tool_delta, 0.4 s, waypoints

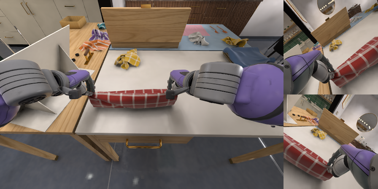R 119 324 284, -1 99 16, -6 -16 99, 0, tips 16 44 122, 22 57 125, 4 54 124, -12 52 122. L -201 324 283, 1 99 15, -6 15 -99, 0, tips 15 -43 122, 21 -56 125, 4 -55 123, -12 -52 122. Base. Head 0 50. Camera 1251, 0 77 64, 100 0 0

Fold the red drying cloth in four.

R502471519505500500500t501509496i499491497m500498499r500500500 L502529518495499500501t502491496i500508497m500501500r500500500 E501499
